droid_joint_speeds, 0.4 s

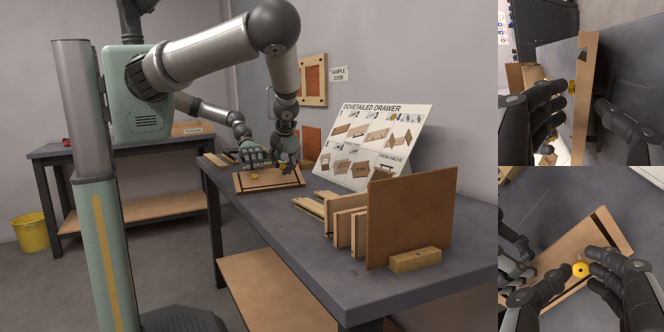R joints 112 58 -127 126 -36 3 -160, 469 -139 885, 17 51 -84, 72 -65 -24, 18, tips 0 -19 146, 23 13 147, 0 17 148, -23 14 147. L joints 66 43 -92 113 -32 14 52, 397 -62 858, -18 -85 -50, 10 49 -87, 32, tips 0 25 145, 23 -24 147, 0 -25 146, -23 -25 147. Torso joints 678. Base. Camera -29 -1110 1141, 35 91 -22, 92 -38 -7

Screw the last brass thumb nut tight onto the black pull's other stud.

[0.00, 0.00, 0.00, 0.00, 0.00, 0.00, 0.00, 0.98, 0.000, 0.000, 0.000, 0.000, 0.000, 0.000, 0.000, 0.000, 0.000, 0.000, 0.000, 0.000, 0.00, -0.01, 0.00, -0.01, 0.00, -0.01, 0.00, 0.76, 0.000, 0.003, 0.001, 0.000, 0.005, 0.000, 0.000, 0.003, 0.000, 0.000, 0.004, 0.000, 0.000, 0.000, 0.000, 0.000]
